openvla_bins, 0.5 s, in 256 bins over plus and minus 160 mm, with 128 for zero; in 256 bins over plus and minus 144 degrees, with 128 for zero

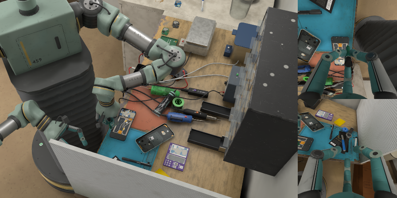R -266 192 1228, 77 61 20, -51 77 -37, 36, tips 0 -26 146, 23 13 147, -22 12 146. L -163 95 1345, -1 57 82, -97 18 -14, 6, tips 0 14 146, 9 -5 147, -8 -3 146. Base. Camera 1259, 1 -58 -82

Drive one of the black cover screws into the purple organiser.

128 128 128 128 128 128 64 128 128 128 128 128 128 128 128 128 128 130 130 128 128 128 29 128 133 134 135 124 137 120 125 136 128 128 128
